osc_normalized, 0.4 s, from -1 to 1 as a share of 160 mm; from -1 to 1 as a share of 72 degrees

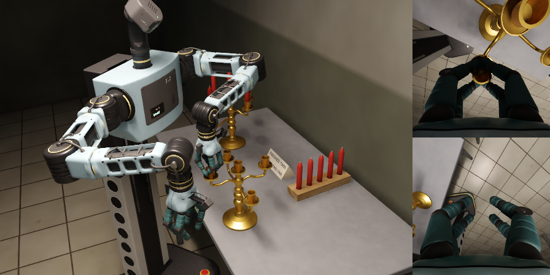R 472 -400 1089, 0 0 -100, -13 -99 0, 28, tips 19 -22 131, 19 22 131, -19 22 131, -19 -23 131. L 325 -47 1005, 0 0 -100, 97 -22 0, 0, tips 20 6 130, 19 -8 130, -19 -4 129, -19 3 129. Base. Camera 993 -1059 1828, -48 72 -50, 85 52 -7

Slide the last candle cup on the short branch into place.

[0.002, 0.003, 0.000, 0.000, 0.000, 0.000, 0.50, 0.000, 0.000, 0.000, 0.000, 0.000, 0.000, 0.000, 0.000, 0.000, 0.000, 0.000, 0.000, 0.009, -0.005, -0.005, 0.001, 0.005, 0.016, 0.41, -0.003, 0.085, 0.011, 0.000, -0.112, 0.020, 0.000, -0.117, 0.021, 0.000, 0.122, 0.019, 0.000, 0.000, 0.000]
